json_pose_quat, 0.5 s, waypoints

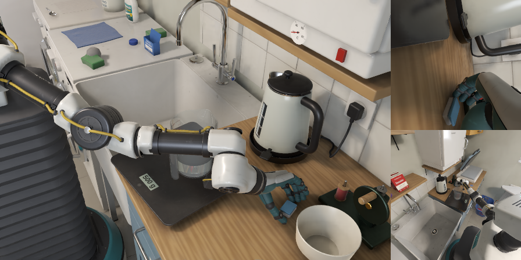R 568 -699 915, 35 -51 -79, 87 49 7, 58, tips 12 10 124, 21 83 126, 4 84 125, -13 84 122, -27 86 109. Camera 92 -1108 1605, 37 70 -61, 88 -47 0
{"arm": {"position": [0.568, -0.699, 0.915], "rotation": [0.298, 0.488, 0.809, -0.134], "gripper": 0.058, "thumb": [0.012, 0.010, 0.124], "index": [0.021, 0.083, 0.126], "middle": [0.004, 0.084, 0.125], "ring": [-0.013, 0.084, 0.122], "little": [-0.027, 0.086, 0.109]}}

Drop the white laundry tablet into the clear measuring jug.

{"arm": {"position": [0.567, -0.698, 0.912], "rotation": [0.296, 0.489, 0.810, -0.132], "gripper": 0.023, "thumb": [0.015, 0.020, 0.124], "index": [0.021, 0.070, 0.125], "middle": [0.004, 0.069, 0.125], "ring": [-0.013, 0.068, 0.122], "little": [-0.027, 0.071, 0.110]}}
